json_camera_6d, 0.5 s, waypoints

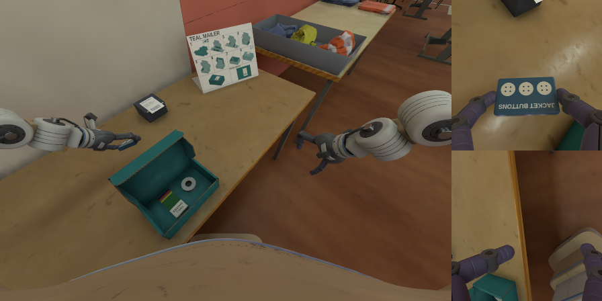R 256 9 553, -25 13 96, 54 84 3, 86, tips 0 -23 130, 0 79 144. L -381 -30 630, 23 4 97, 92 -33 -21, 74, tips 0 45 146, 0 -46 147. Base. Head 0 55. Camera 631, 0 -57 -82
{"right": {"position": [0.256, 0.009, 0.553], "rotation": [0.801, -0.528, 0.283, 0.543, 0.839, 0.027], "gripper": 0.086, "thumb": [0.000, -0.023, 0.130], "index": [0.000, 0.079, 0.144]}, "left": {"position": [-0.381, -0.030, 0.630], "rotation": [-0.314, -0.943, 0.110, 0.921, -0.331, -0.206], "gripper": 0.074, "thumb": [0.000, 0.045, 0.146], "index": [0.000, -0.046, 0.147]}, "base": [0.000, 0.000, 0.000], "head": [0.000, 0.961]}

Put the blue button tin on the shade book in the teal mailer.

{"right": {"position": [0.258, 0.009, 0.553], "rotation": [0.801, -0.527, 0.284, 0.542, 0.840, 0.028], "gripper": 0.085, "thumb": [0.000, -0.022, 0.130], "index": [0.000, 0.079, 0.144]}, "left": {"position": [-0.380, -0.031, 0.629], "rotation": [-0.314, -0.943, 0.110, 0.921, -0.330, -0.205], "gripper": 0.059, "thumb": [0.000, 0.031, 0.144], "index": [0.000, -0.024, 0.144]}, "base": [0.006, -0.048, 0.201], "head": [0.000, 0.961]}
